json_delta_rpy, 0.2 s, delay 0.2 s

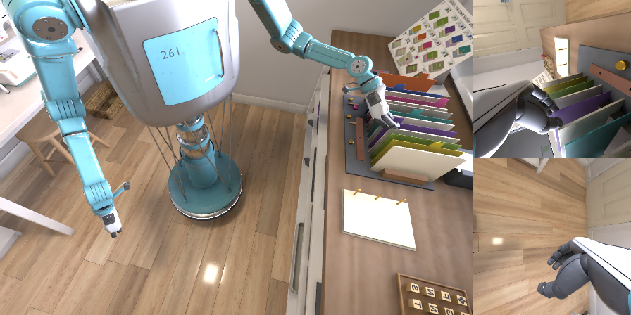R 144 -444 619, -51 -21 -84, 86 -24 -46, 40, tips 15 19 125, 21 74 125, 4 75 126. L 525 522 903, 63 54 -55, -65 76 0, 9, tips 14 -34 125, 21 -58 125, 4 -59 126. Base. Camera 633 -205 1464, -45 32 -84, 58 81 0

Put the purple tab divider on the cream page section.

{"left": {"grip": 0.00, "thumb": {"thumb_x": 0.5, "thumb_y": -3.9, "thumb_z": -1.3}, "index": {"index_x": 0.0, "index_y": 3.3, "index_z": -0.8}, "middle": {"middle_x": 0.0, "middle_y": 1.5, "middle_z": -1.0}}}
